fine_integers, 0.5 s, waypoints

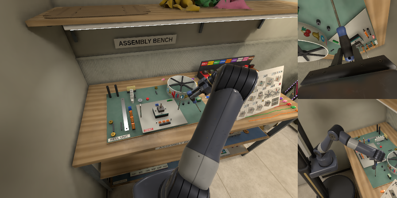R 508 -274 167, 19 59 -79, -92 39 8, 32. Base. Camera 20 132 688, 69 -18 -70, -25 -97 0
50780,-27373,16665,-13856,21641,5706,3185,0,0,0

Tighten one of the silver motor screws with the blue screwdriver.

51003,-27285,19439,-11514,18216,6810,2941,-5,-7,-2
